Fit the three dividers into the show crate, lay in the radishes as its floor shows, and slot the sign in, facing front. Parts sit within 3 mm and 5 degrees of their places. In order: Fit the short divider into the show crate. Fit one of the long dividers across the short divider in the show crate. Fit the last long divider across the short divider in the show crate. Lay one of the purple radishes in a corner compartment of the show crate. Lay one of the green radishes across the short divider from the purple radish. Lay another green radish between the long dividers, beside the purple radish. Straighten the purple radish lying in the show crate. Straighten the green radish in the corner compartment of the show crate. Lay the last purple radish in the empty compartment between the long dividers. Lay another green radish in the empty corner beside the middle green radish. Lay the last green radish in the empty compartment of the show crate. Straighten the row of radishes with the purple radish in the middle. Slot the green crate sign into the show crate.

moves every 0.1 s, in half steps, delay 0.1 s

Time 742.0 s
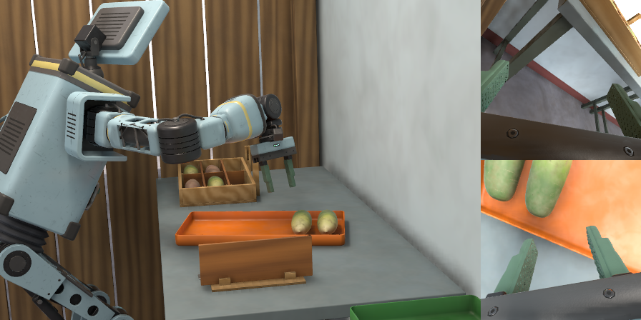C513 R523629712514596477408504461056e459584671 L370654861596526489506444417110e273617808

R536512385493564506500
R531518399497556505500
R523524430499540502500
R515528461498524501500
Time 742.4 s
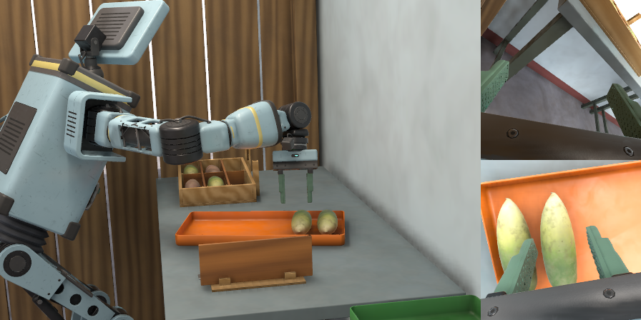C513 R529633688496596471400498507056e460585672 L370654861596526489506444417110e273617808

R508518483
hold
hold
R501500502500500500500
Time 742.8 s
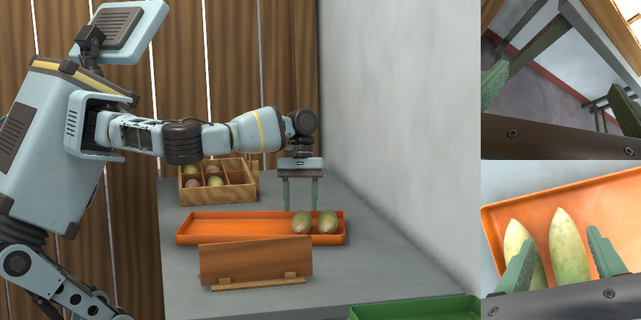C513 R531636684494595471401498513056e461586673 L370654861596526489506444417110e273617808

hold
R501504502
R499526504
R497548505
R499552502
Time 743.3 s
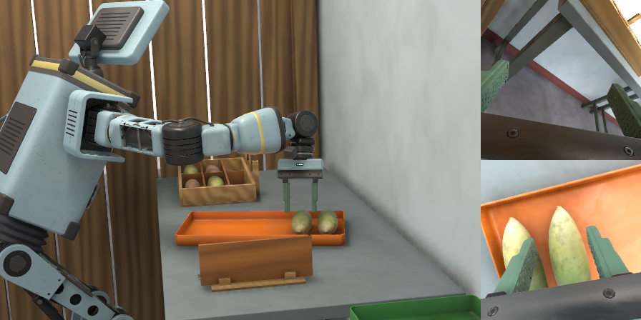C513 R531638685494595471401498514056e461586673 L370654861596526489506444417110e273617808

R500542500
R500526500
hold
R500502500
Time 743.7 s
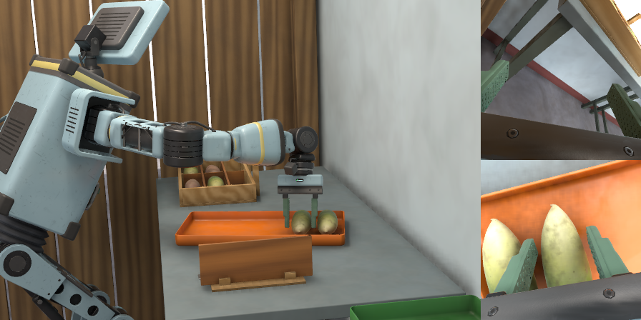C513 R530647685494595470401498514056e461588673 L370654861596526489506444417110e273617808

R500500500500500500460
R500500500500500500460
R500500500500500500460
R500500500500500500490
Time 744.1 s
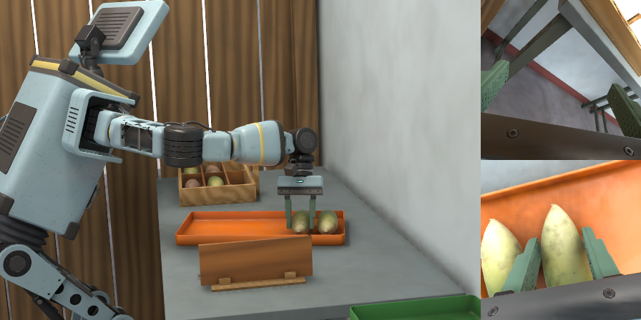C513 R530647685494595470401498514045e461588673 L370654861596526489506444417110e273617808

R500500500500500500490
R500500500500500500490
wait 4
R500494500
R500486500
R501478502
R501478502
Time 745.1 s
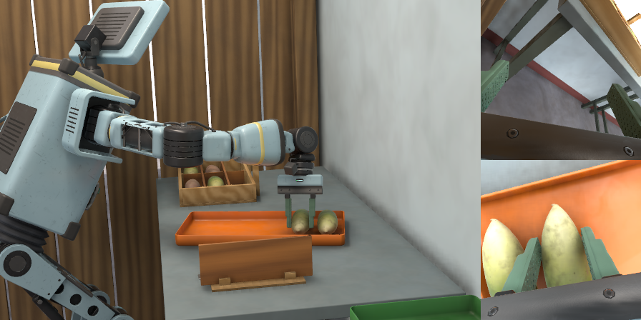C513 R530646685494595470401498514045e461588673 L370654861596526489506444417110e273617808

R500484500
hold
hold
hold
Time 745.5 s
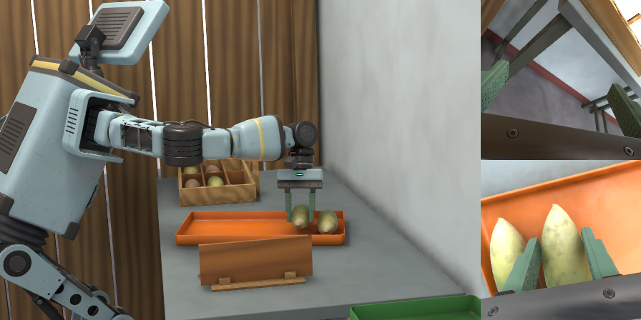C513 R530643685494595470401498514045e461587673 L370654861596526489506444417110e273617808

R501476502
R500454506502496499500
R494446524502480499500
R485448547502462499500
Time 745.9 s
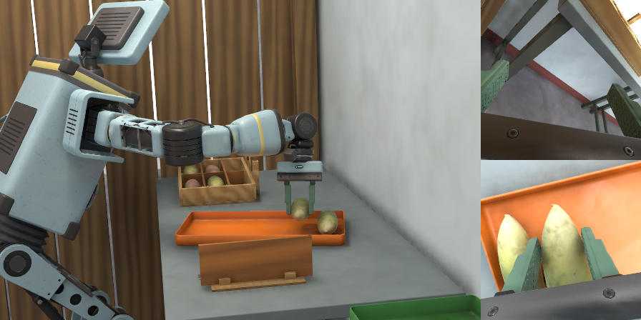C513 R530637686495595471401498510045e461586673 L370654861596526489506444417110e273617808

R480458573503442497500
R478468590505428495500
R476476599506422492500
R474482600508422490500
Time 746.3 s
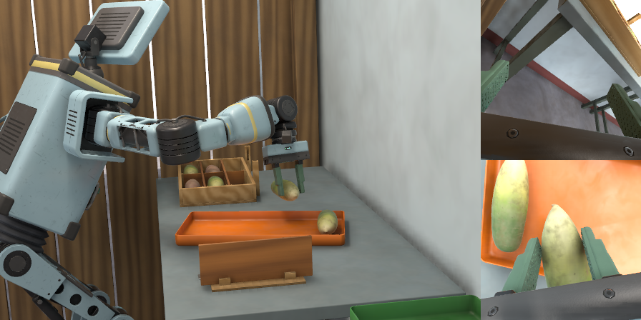C513 R526628703511596475407501464045e459585671 L370654861596526489506444417110e273617808

R473486602508422492500
R471488603505422497500
R471488603502422499500
R471490603498422501500
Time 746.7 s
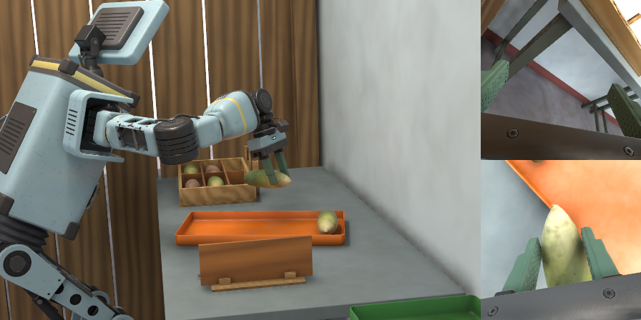C513 R520625726527596491444508418045e458584670 L370654861596526489506444417110e273617808

R469490601494424500500e535500530
R468490599490424501500e539498537
R468486597487424499500
R468488597485426500500
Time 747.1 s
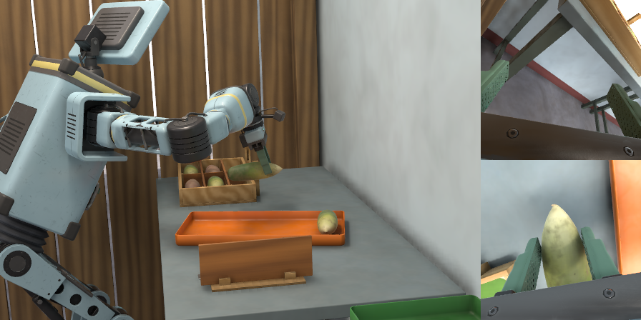C513 R514623748529596502500502400045e465585676 L370654861596526489506444417110e273617808

R468488597487426497500
R468488597489426497500
R466488600491424496500
R466488600493424498500e537496569
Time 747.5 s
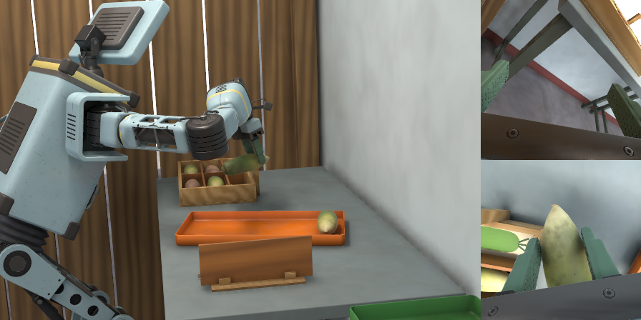C513 R507621770528596509554492416045e475586689 L370654861596526489506444417110e273617808

R466490600498424499500e531494564
R465494602499422498500e529502563
R462502601502422499500e525508566
R464506598502424501500e522508567
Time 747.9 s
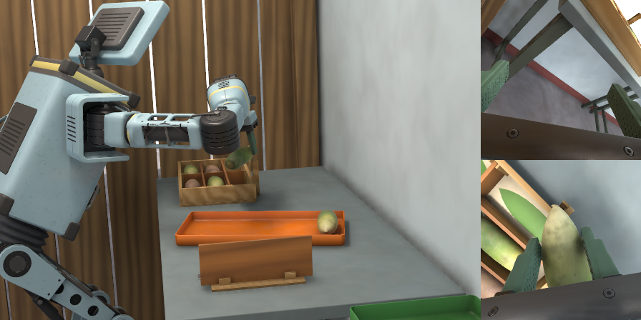C513 R499619793520596521592489462045e483586704 L370654861596526489506444417110e273618808

R468522583502434501500
R474538565502448499500
R485554537500468500500
R493564514500486500500
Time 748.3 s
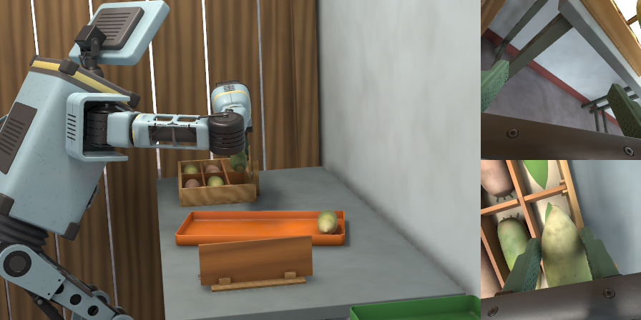C513 R492626810507595529599491506045e486589717 L370654861596526489506444417110e273617808

R499560502
R499544498
R499524498
hold
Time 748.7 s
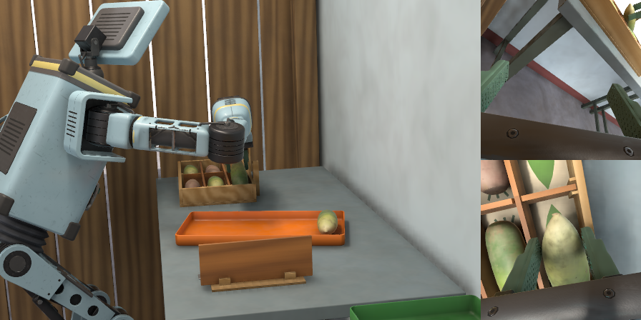C513 R492637810506595529599491509045e486595717 L370654861596526489506444417110e273617808

R500502500
R500500500
R500500500496500499500
R501502498470502497500
